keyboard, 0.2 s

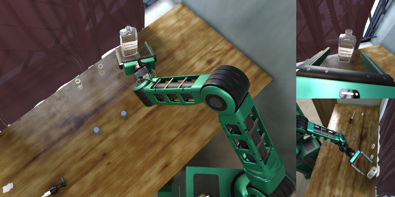R -27 1089 716, -25 42 87, 96 0 27, 128. Camera 1218, 4 92 39, 100 -4 0

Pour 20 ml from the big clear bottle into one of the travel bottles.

> a6 f12 w25
